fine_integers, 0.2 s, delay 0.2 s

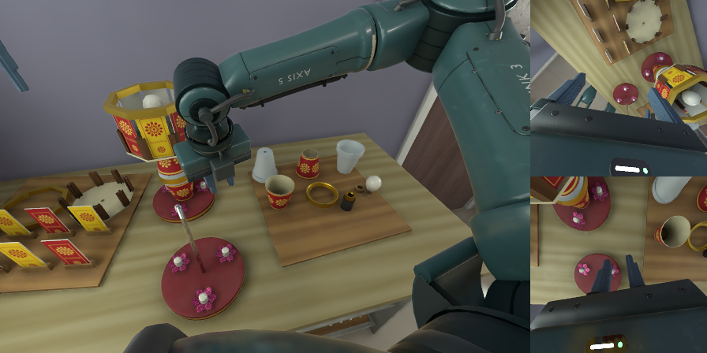R 440 -84 180, 27 -6 -96, 9 -99 9, 26. L 523 211 373, 0 0 -100, 50 -86 0, 110. Base. Head -24 41. Camera 106 -34 484, 69 -30 -66, -40 -92 0
44033,-8415,17990,30323,1560,4152,2584,52303,21122,37257,-30323,-8167,-41,11000,0,0,0,-4112,7214

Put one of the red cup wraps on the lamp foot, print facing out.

46920,-18003,15435,28975,2077,8327,2584,52308,21105,37297,-30320,-8165,-41,11000,-17,9,0,-4111,7213
